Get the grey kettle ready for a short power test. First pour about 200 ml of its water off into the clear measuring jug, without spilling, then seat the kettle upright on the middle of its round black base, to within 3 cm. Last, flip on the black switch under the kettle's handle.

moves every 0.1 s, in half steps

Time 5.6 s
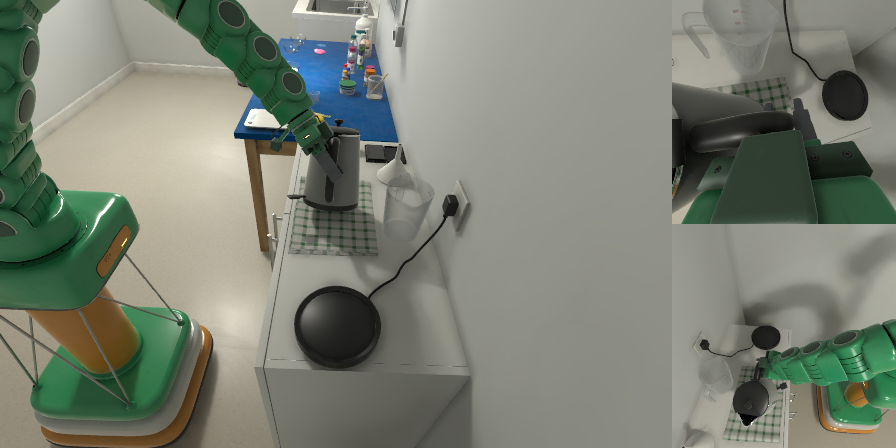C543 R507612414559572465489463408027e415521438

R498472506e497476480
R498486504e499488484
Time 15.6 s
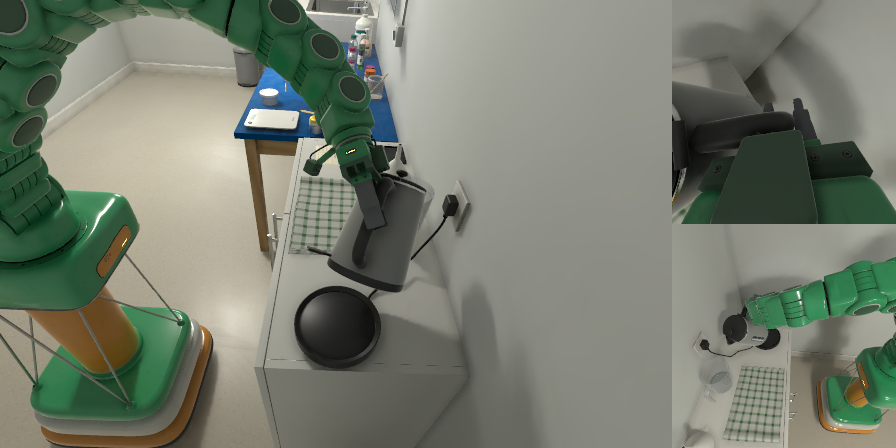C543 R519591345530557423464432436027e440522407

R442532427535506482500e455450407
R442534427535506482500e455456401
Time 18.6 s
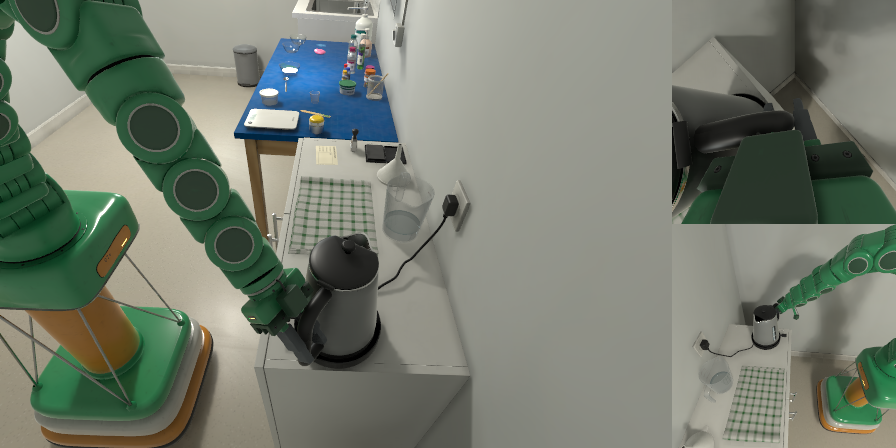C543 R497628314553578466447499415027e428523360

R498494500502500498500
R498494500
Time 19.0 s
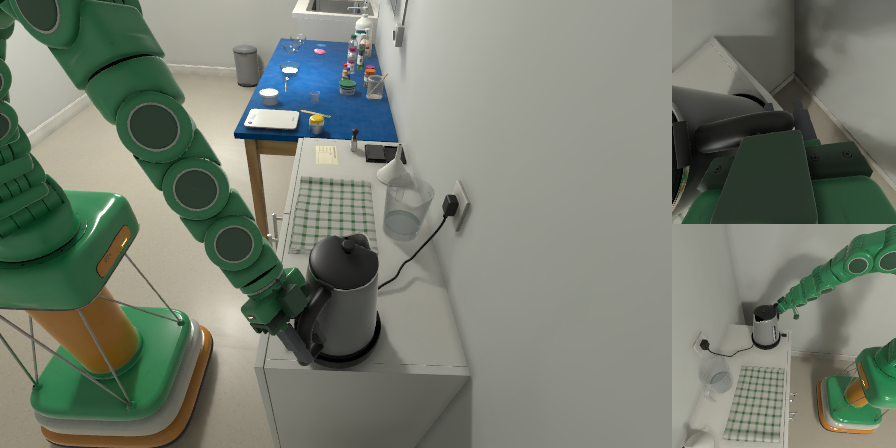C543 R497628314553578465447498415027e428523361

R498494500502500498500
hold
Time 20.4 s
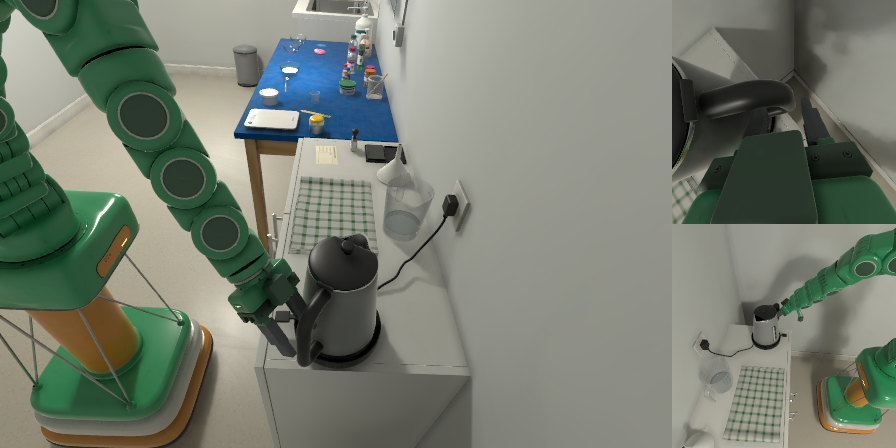C543 R490627319553577466448498415047e424522368

R436530575502484498500
R457548582500478496467
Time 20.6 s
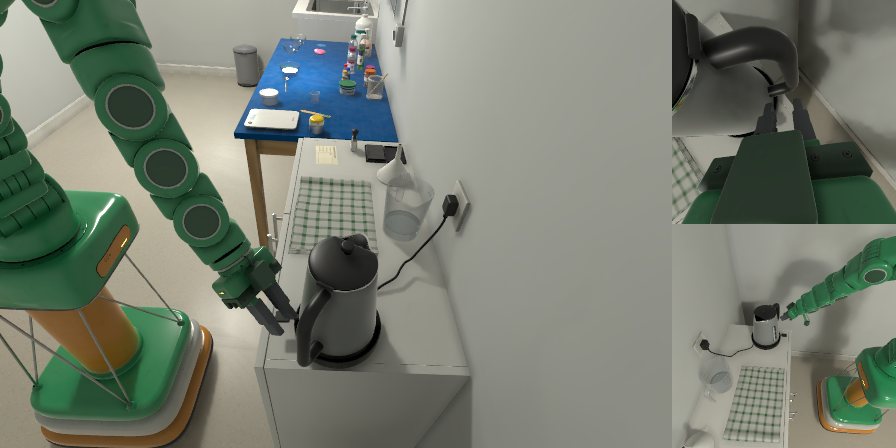C543 R483630327556577469452499412022e420523377

R478562579500478496500
R496560564502482496500e520568569
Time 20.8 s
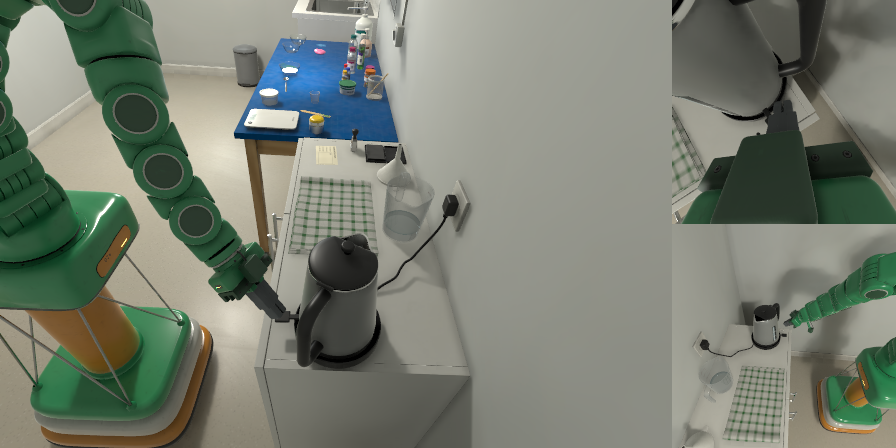C543 R480634333559576472458499409001e421530387

R516542539502490498500
R521522517
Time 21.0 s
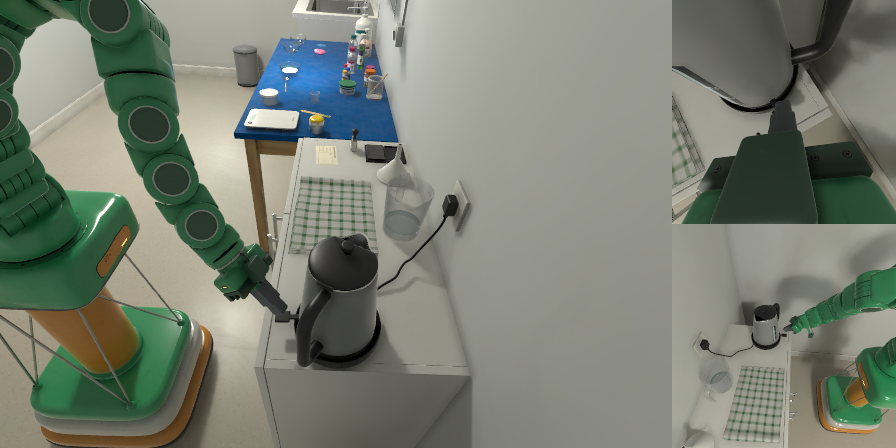C543 R481641339561575475463500407000e424536392

hold
R504502502
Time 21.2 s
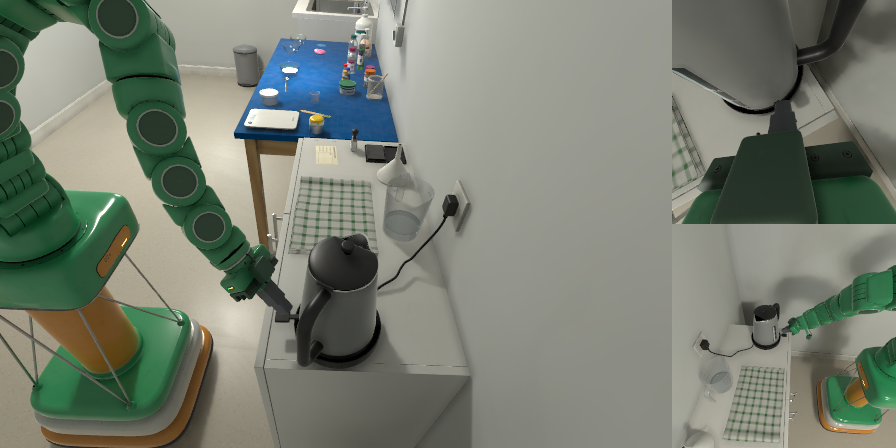C543 R483642340561575476463500407000e425537392

hold
hold
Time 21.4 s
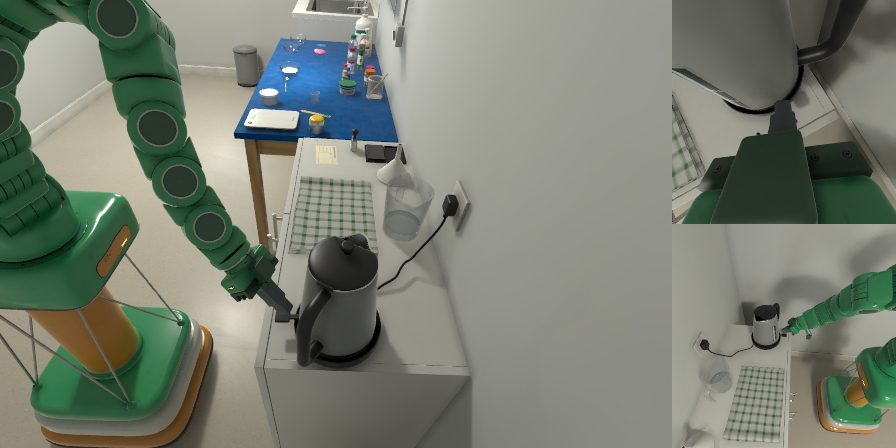C543 R483642340561575476463500407000e425537392

R498510500
R496520498
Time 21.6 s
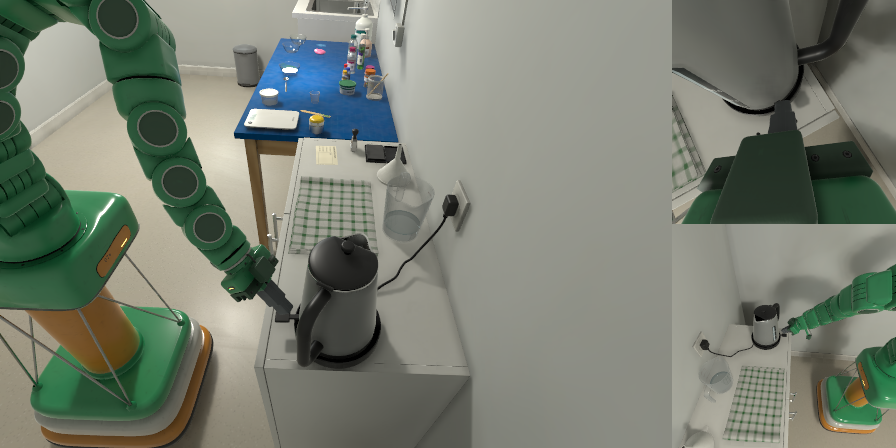C543 R483643340561575476463500407000e425538392

R496522500
R496520500
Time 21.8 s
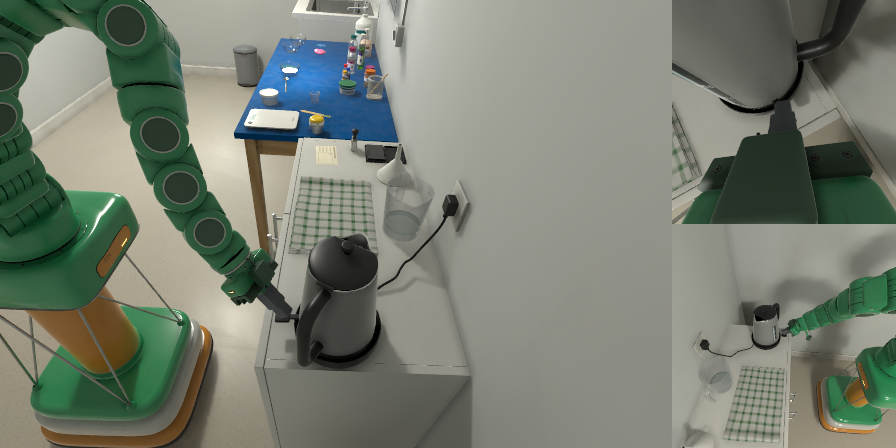C543 R482645340561575476463500407000e426540393

R498518500
R500514500
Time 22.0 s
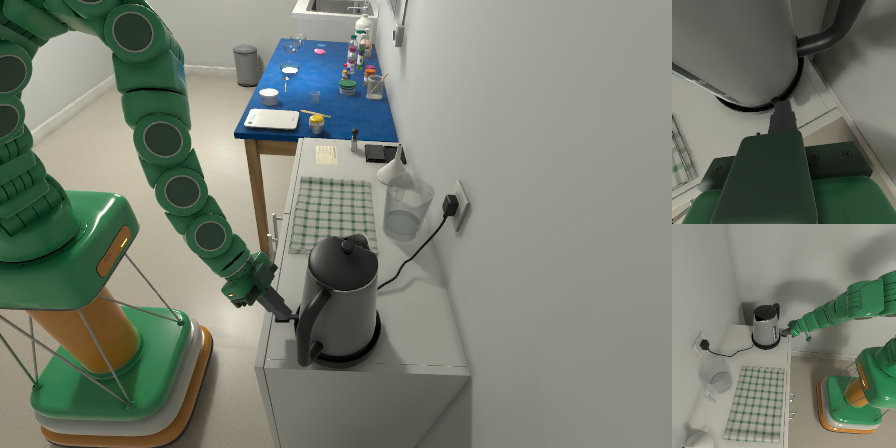C543 R482647340561575476463500407000e427543394

R500508500
hold
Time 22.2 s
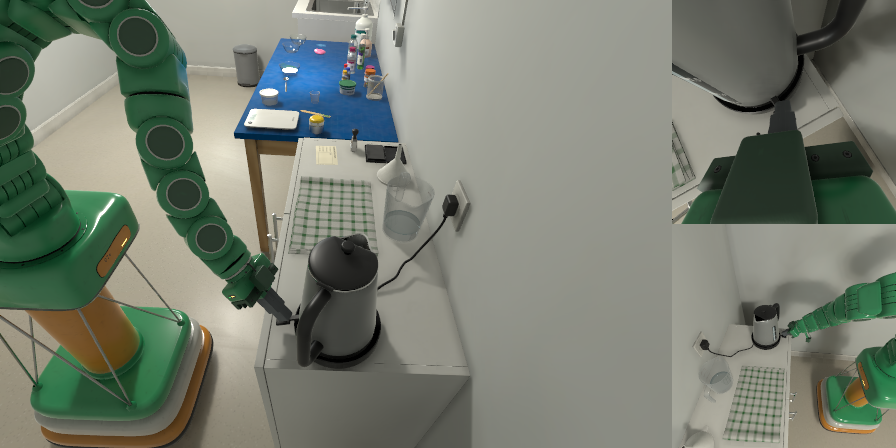C543 R482648340561575476463500407000e428544394

hold
hold
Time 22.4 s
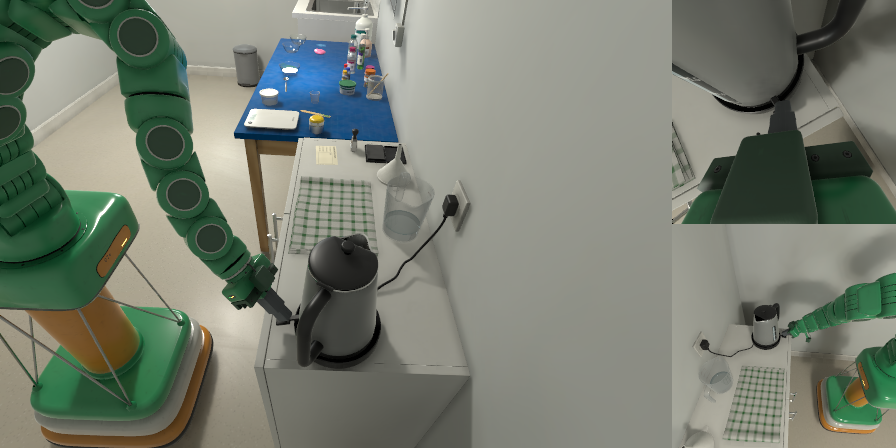C543 R482649340561575476463500407000e428544394

R496490500
R492476504500500500510
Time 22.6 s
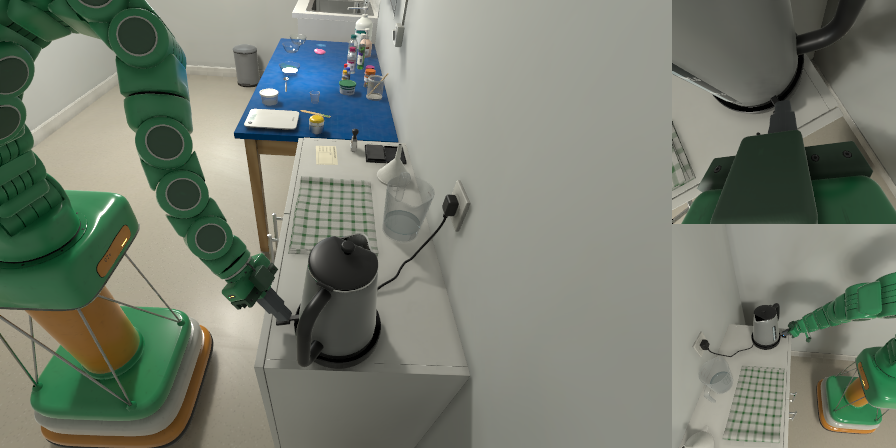C543 R482648340561575476463500407000e427543394

R482454507500500500508
R471434510500500502525
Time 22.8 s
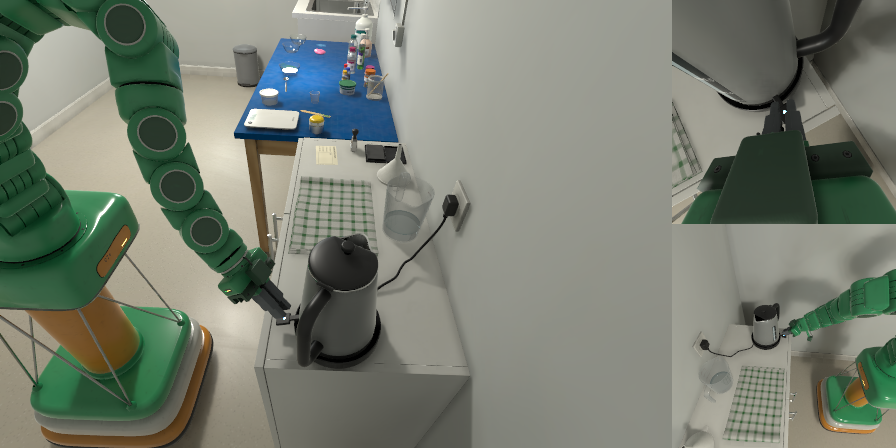C543 R480643341561575476463500407006e424538393

R457424516502500506500
R451424519502498506540
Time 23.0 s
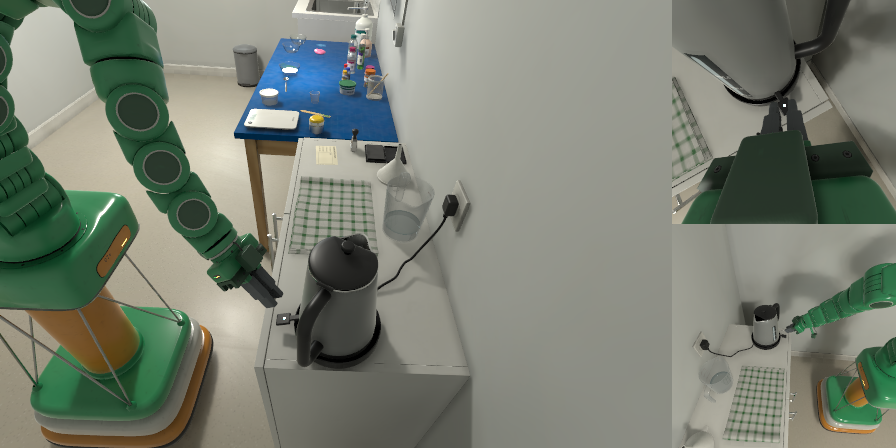C543 R477637342561576476463500407012e417528391

R461448514502498506540
R482472507502500504527e465458472
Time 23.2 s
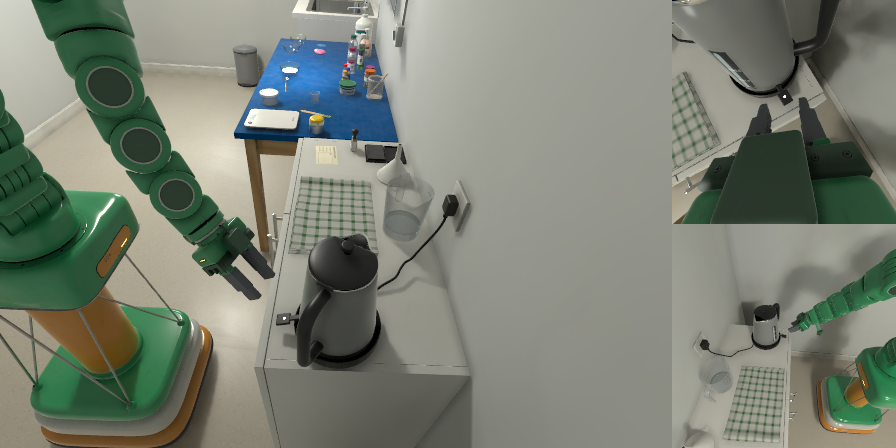C543 R471628344559577477464500407048e409520388

R490486503e480474469
R494484502498500500500e478474461
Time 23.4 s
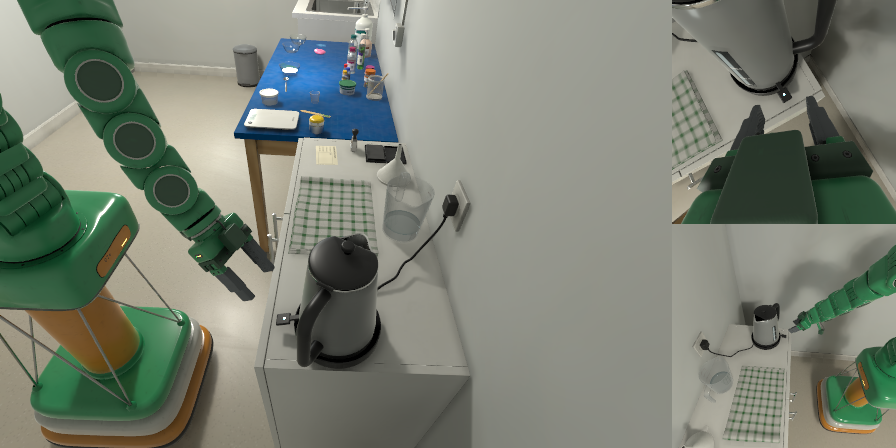C543 R470627345558578477464500407061e407517385

R492484500498500500500e475472449
R486488503502500502500e473474446
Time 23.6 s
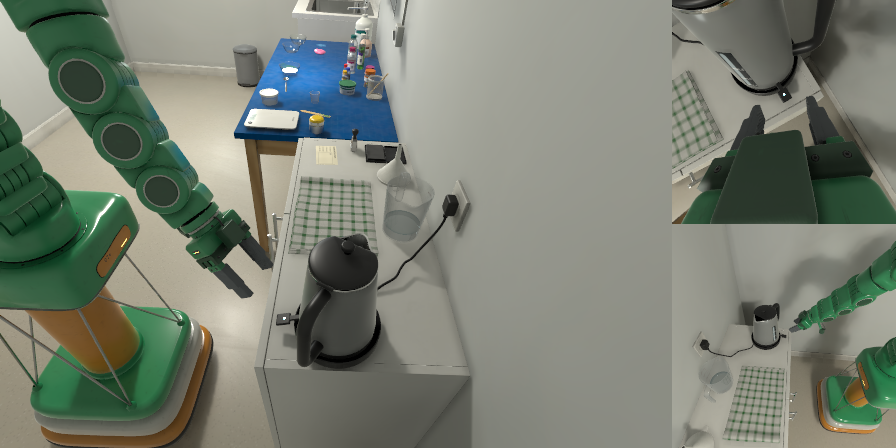C543 R469625345558578477464499407061e405514380

R486490507502500504500e474480459
R490488505e479484475
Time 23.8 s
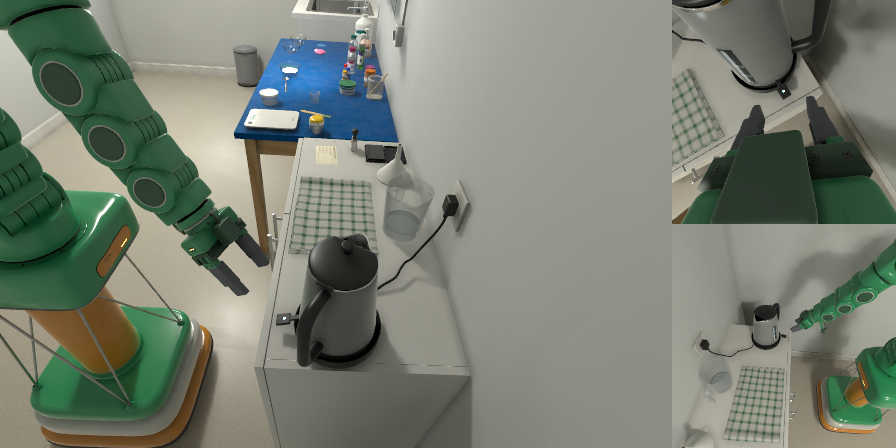C543 R468624345558578477464500407061e402512375

R490488505e481486483
R490488503502500502500
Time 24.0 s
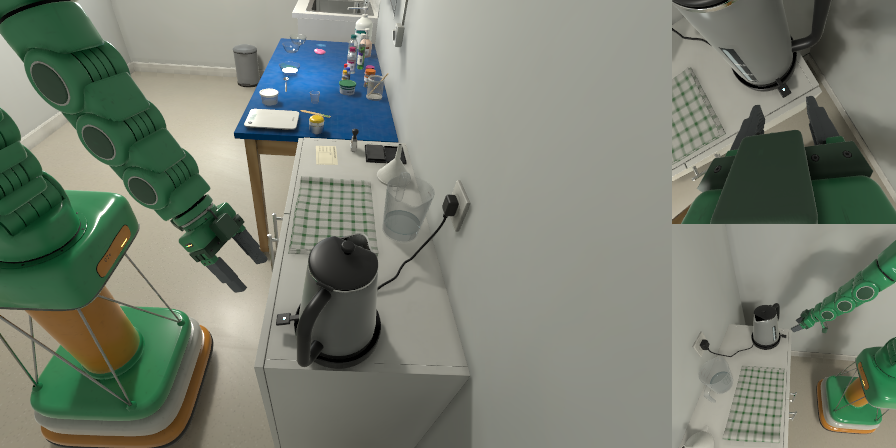C543 R467623346557579477464500407061e399510373

R490488503
R488484503500498504525e480486497
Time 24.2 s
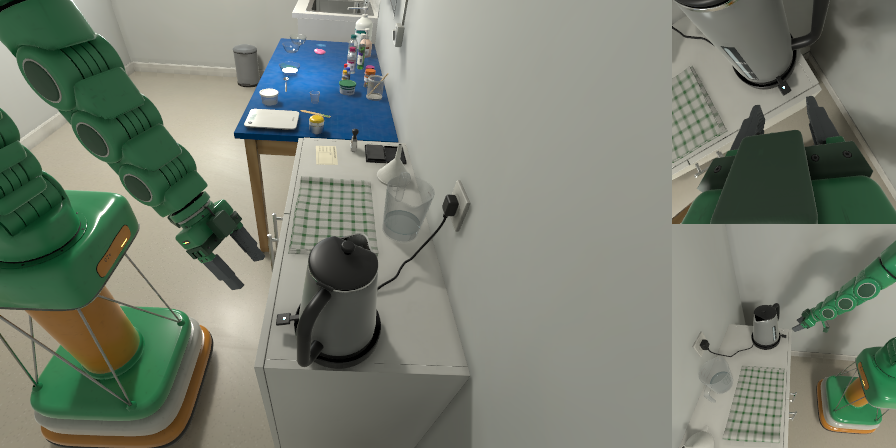C543 R465621347557579478464500407061e398509373

R475468509500498504500e460474504
R463450516502500504532e441462521
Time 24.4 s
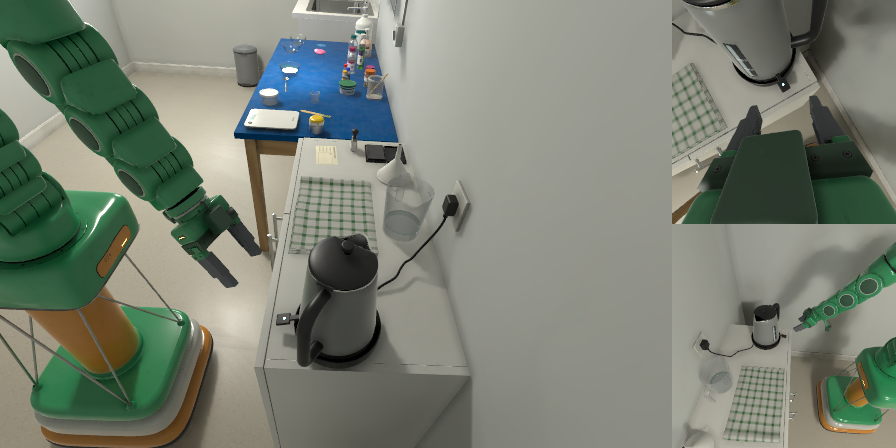C543 R463618347555580478464499407076e394507373

R465454516504500504500
R477470511502498504500
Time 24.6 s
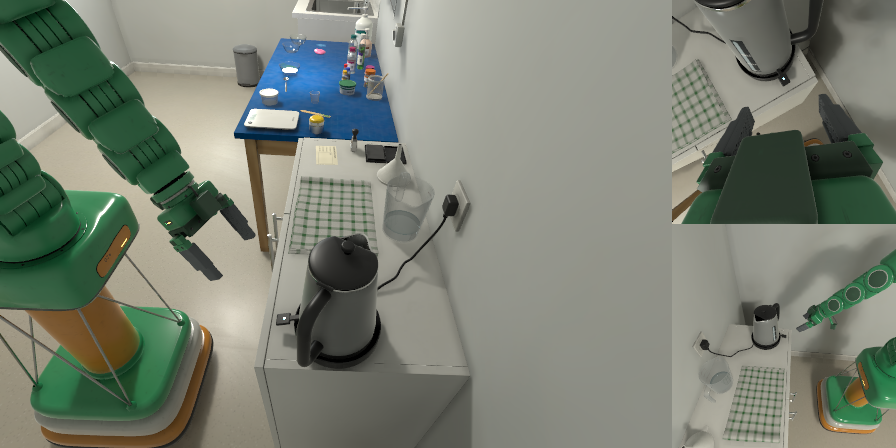C543 R459613350554581479464500407094e387503376

R488486503
hold
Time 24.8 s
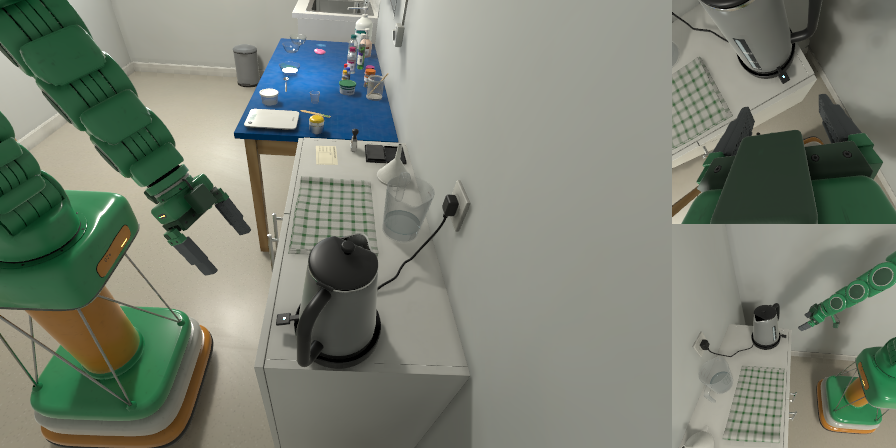C543 R458611350554582479465499406094e385502377

R500500500
hold
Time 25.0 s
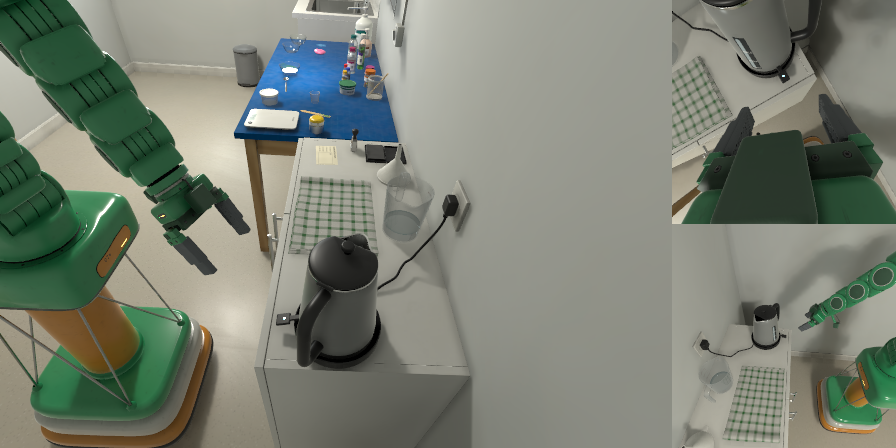C543 R457612350554582479465499406094e385502378

hold
hold
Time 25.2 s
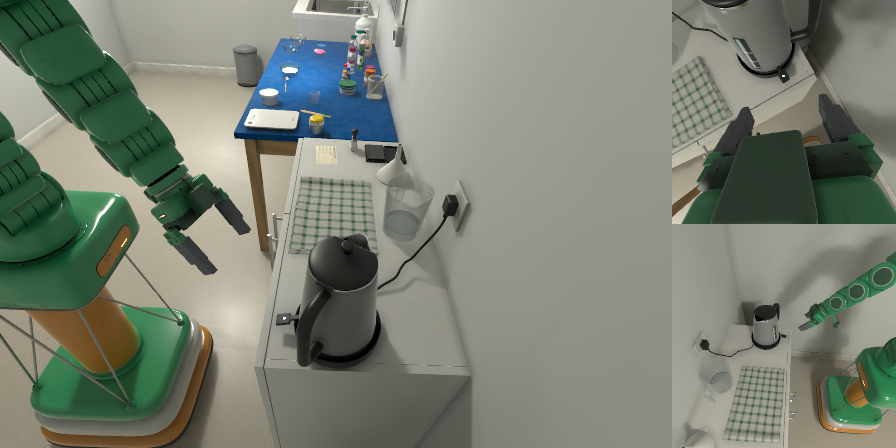C543 R457611350554582479465499406094e385502378

hold
hold
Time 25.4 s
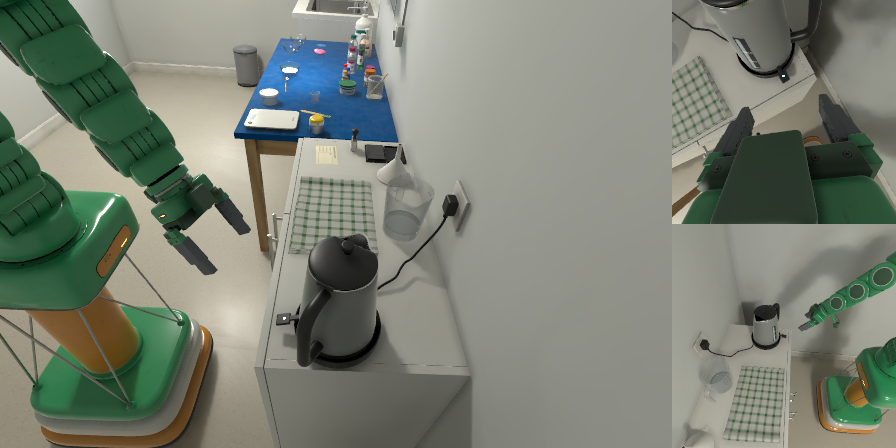C543 R457611350554582479465499406094e385502378

hold
hold
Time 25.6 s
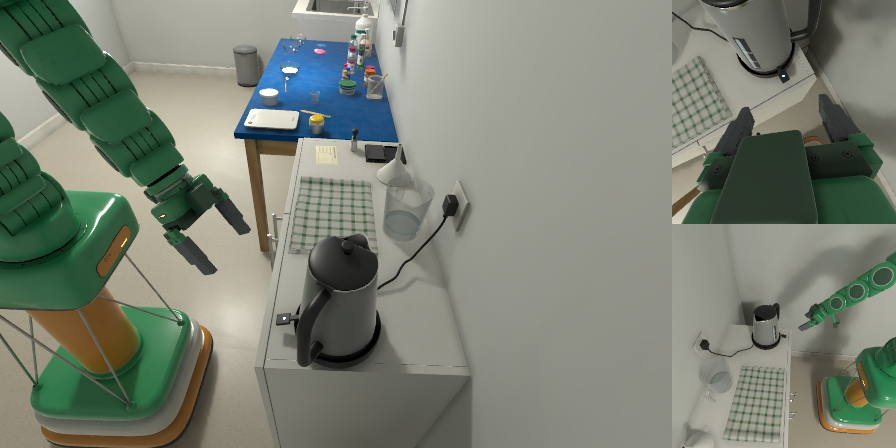C543 R457612350554582479465499406094e385502378

hold
hold
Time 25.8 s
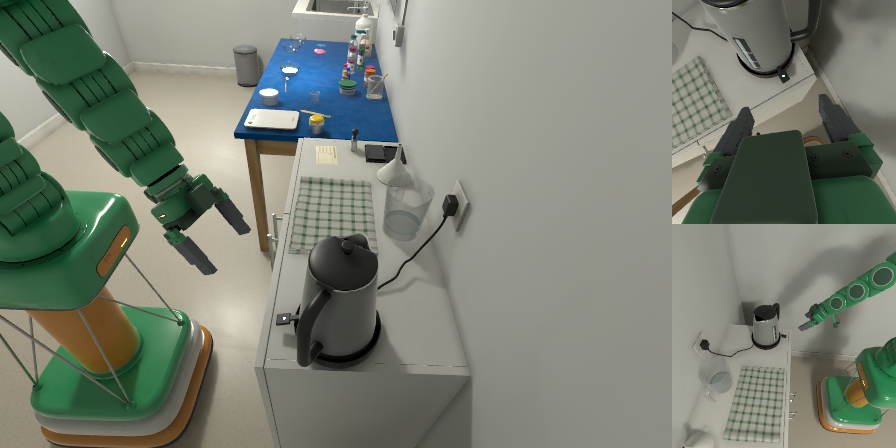C543 R457611350554582479465499406094e385502378

hold
hold
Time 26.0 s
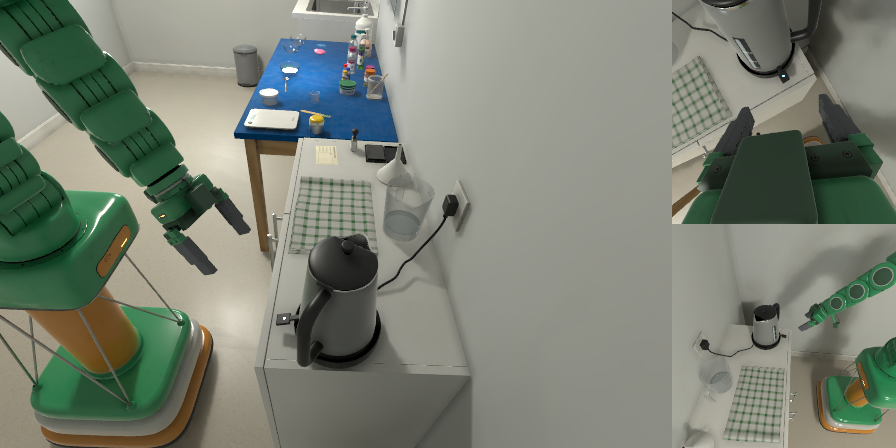C543 R457612350554582479465499406094e385502378

hold
hold
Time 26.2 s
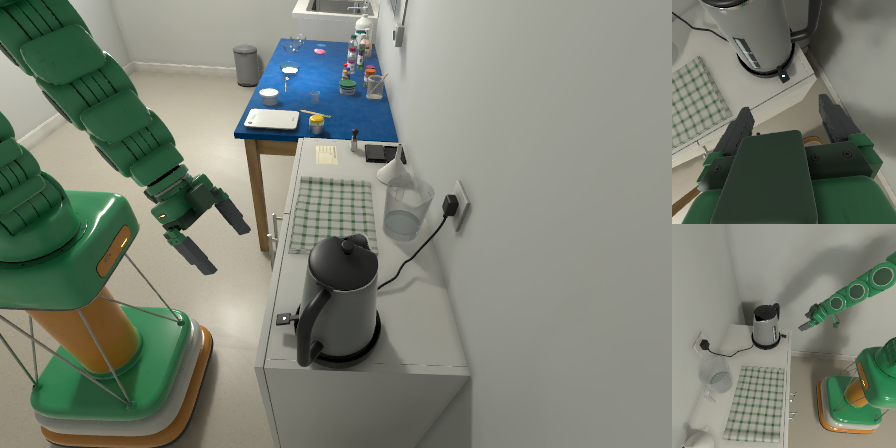C543 R457611350554582479465499406094e385502378

done
